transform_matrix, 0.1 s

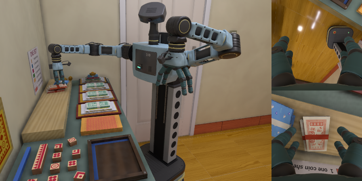R 516 -446 70, -1 1 -100, 20 98 1, 86, tips 19 -51 131, 19 51 131, -19 51 131, -19 -51 131. L 368 434 235, 0 0 -100, 0 -100 0, 112, tips 19 66 131, 19 -66 131, -19 -66 131, -19 66 131. Base. Camera 933 881 472, -60 -72 -34, -77 64 1
right matrix: -0.980 0.197 -0.011 0.516 0.197 0.980 0.010 -0.446 0.013 0.008 -1.000 0.070; gripper: 0.086; thumb: 0.019 -0.051 0.131; index: 0.019 0.051 0.131; middle: -0.019 0.051 0.131; ring: -0.019 -0.051 0.131
left matrix: 1.000 0.000 0.000 0.368 0.000 -1.000 -0.001 0.434 0.000 0.001 -1.000 0.235; gripper: 0.112; thumb: 0.019 0.066 0.131; index: 0.019 -0.066 0.131; middle: -0.019 -0.066 0.131; ring: -0.019 0.066 0.131
base: 0.000 0.000 0.000

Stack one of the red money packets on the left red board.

right matrix: -0.982 0.191 0.001 0.530 0.191 0.982 0.000 -0.448 -0.001 0.000 -1.000 0.067; gripper: 0.087; thumb: 0.019 -0.052 0.131; index: 0.019 0.052 0.131
left matrix: 1.000 0.000 -0.001 0.368 0.000 -1.000 -0.001 0.435 -0.001 0.001 -1.000 0.235
